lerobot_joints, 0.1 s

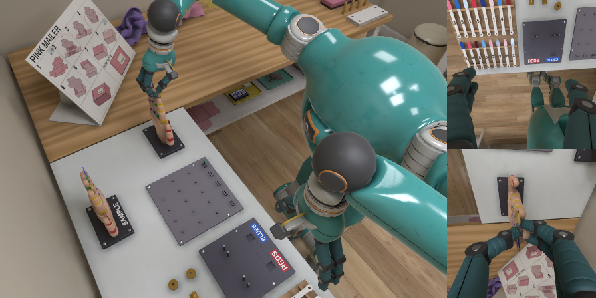R joints 111 87 -66 111 -86 98 -140, 497 -314 225, 19 -13 -97, 97 19 16, 1, tips 0 -9 144, 12 6 145, -12 12 145. L joints 127 87 -67 113 -61 107 -30, 411 255 302, 0 0 -100, 0 -100 0, 126, tips 0 75 145, 12 -74 147, -12 -74 147. Torso joints 401. Base. Camera 641 397 851, -28 -55 -79, -90 44 1
{"right_j1.pos": 111.2, "right_j2.pos": 87.2, "right_j3.pos": -65.7, "right_j4.pos": 111.4, "right_j5.pos": -85.6, "right_j6.pos": 97.9, "right_j7.pos": -140.0, "right_grip.pos": 1, "right_thumb_x.pos": 0.0, "right_thumb_y.pos": -9.1, "right_thumb_z.pos": 143.8, "right_index_x.pos": 11.5, "right_index_y.pos": 6.5, "right_index_z.pos": 145.4, "right_middle_x.pos": -11.5, "right_middle_y.pos": 12.1, "right_middle_z.pos": 145.3, "left_j1.pos": 126.5, "left_j2.pos": 86.5, "left_j3.pos": -67.2, "left_j4.pos": 112.5, "left_j5.pos": -61.2, "left_j6.pos": 106.6, "left_j7.pos": -29.9, "left_grip.pos": 100, "left_thumb_x.pos": 0.0, "left_thumb_y.pos": 75.1, "left_thumb_z.pos": 145.4, "left_index_x.pos": 11.5, "left_index_y.pos": -74.0, "left_index_z.pos": 146.6, "left_middle_x.pos": -11.5, "left_middle_y.pos": -74.0, "left_middle_z.pos": 146.6, "t1.pos": 401.1, "forward.pos": 0.0, "left.pos": 0.0, "turn_left.pos": 0.0}

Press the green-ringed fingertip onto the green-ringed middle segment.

{"right_j1.pos": 111.0, "right_j2.pos": 87.1, "right_j3.pos": -65.7, "right_j4.pos": 112.0, "right_j5.pos": -85.5, "right_j6.pos": 97.8, "right_j7.pos": -139.5, "right_grip.pos": 0, "right_thumb_x.pos": 0.0, "right_thumb_y.pos": 21.1, "right_thumb_z.pos": 124.8, "right_index_x.pos": 11.5, "right_index_y.pos": -13.6, "right_index_z.pos": 135.3, "right_middle_x.pos": -11.5, "right_middle_y.pos": -22.8, "right_middle_z.pos": 121.6, "left_j1.pos": 126.5, "left_j2.pos": 86.5, "left_j3.pos": -67.1, "left_j4.pos": 112.5, "left_j5.pos": -61.2, "left_j6.pos": 106.6, "left_j7.pos": -29.9, "left_grip.pos": 100, "left_thumb_x.pos": 0.0, "left_thumb_y.pos": 75.1, "left_thumb_z.pos": 145.4, "left_index_x.pos": 11.5, "left_index_y.pos": -74.0, "left_index_z.pos": 146.6, "left_middle_x.pos": -11.5, "left_middle_y.pos": -74.0, "left_middle_z.pos": 146.6, "t1.pos": 400.9, "forward.pos": 0.1, "left.pos": -0.1, "turn_left.pos": 0.0}
